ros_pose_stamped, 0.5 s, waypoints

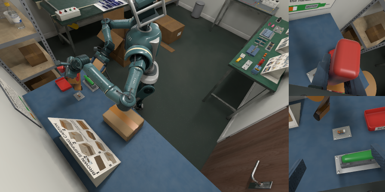R 379 138 206, 49 58 -64, 76 -65 0, 110. L 486 347 365, 73 -17 -66, 8 -94 34, 22. Base. Camera 58 915 1019, -7 -57 -82, -99 -4 11
right_pose: {position: {x: 0.3788, y: 0.1376, z: 0.2062}, orientation: {x: -0.822, y: -0.382, z: -0.383, w: 0.178}}
right_gripper: {position: 0.1100}
left_pose: {position: {x: 0.4860, y: 0.3474, z: 0.3654}, orientation: {x: 0.905, y: 0.107, z: 0.387, w: 0.142}}
left_gripper: {position: 0.0219}
base: {forward: 0.0000, left: 0.0000, turn_left: 0.000}

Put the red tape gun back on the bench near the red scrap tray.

right_pose: {position: {x: 0.3780, y: 0.1382, z: 0.2065}, orientation: {x: -0.822, y: -0.382, z: -0.383, w: 0.176}}
left_pose: {position: {x: 0.4845, y: 0.3481, z: 0.3668}, orientation: {x: 0.904, y: 0.108, z: 0.388, w: 0.146}}
left_gripper: {position: 0.0001}
base: {forward: 0.0029, left: -0.0041, turn_left: -0.032}
